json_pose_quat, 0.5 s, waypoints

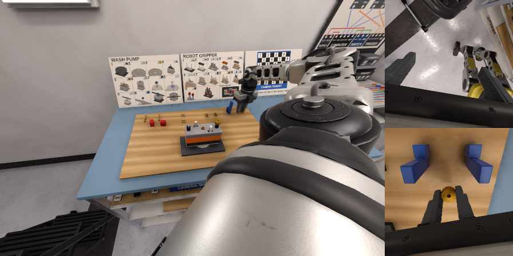R 250 -684 64, 0 0 -100, -50 -87 0, 23. L 288 365 388, 0 0 -100, 0 -100 0, 110. Base. Head -51 45. Camera 92 -63 503, 45 -55 -70, -77 -63 0
{"right": {"position": [0.250, -0.684, 0.064], "rotation": [0.001, 0.966, -0.258, 0.002], "gripper": 0.023}, "left": {"position": [0.288, 0.365, 0.388], "rotation": [0.000, 1.000, 0.001, 0.000], "gripper": 0.110}, "base": [0.000, 0.000, 0.000], "head": [-0.885, 0.781]}

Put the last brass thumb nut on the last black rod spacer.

{"right": {"position": [0.268, -0.613, 0.096], "rotation": [0.002, 0.989, 0.151, 0.001], "gripper": 0.000}}
